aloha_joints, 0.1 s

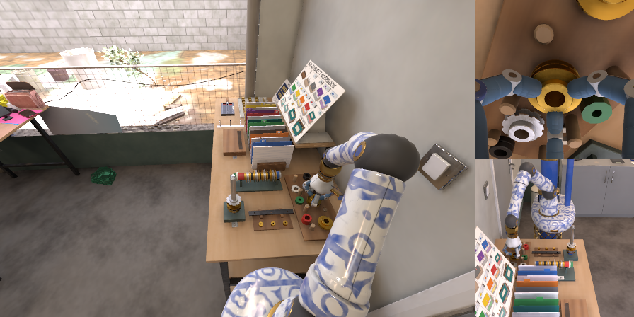R joints 35 41 12 97 -11 43 -108, 502 -218 32, 0 1 -100, 1 100 1, 30, tips 0 -23 131, 20 11 131, -20 12 131. Torso joints 504. Base. Camera 23 147 735, 73 -4 -68, -5 -100 0
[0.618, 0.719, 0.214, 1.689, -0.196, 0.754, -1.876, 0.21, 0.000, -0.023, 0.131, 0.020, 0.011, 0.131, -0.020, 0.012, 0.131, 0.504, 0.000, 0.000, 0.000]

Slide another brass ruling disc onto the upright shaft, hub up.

[0.620, 0.712, 0.216, 1.689, -0.194, 0.762, -1.878, 0.11, 0.000, -0.016, 0.128, 0.010, 0.005, 0.126, -0.010, 0.006, 0.125, 0.504, 0.000, 0.000, 0.000]
